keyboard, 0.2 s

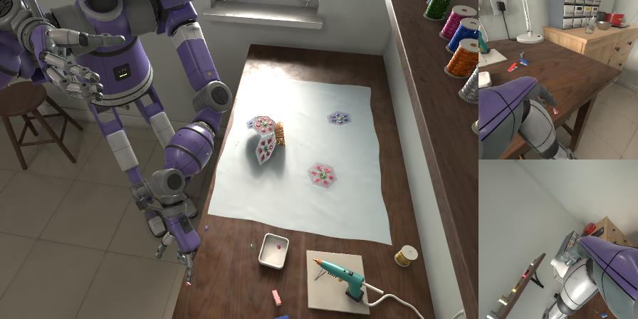R -215 282 437, 99 10 -7, -7 -2 -100, 96, tips 15 -12 123, 21 106 124, 4 106 125, -13 107 122. L -178 806 298, -35 82 -45, -82 -4 57, 61, tips 15 5 124, 15 -98 125, 6 -44 75, -10 -40 66. Camera 1590, -1 78 63, 100 1 0

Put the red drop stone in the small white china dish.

L> a3 f9 s3 x1
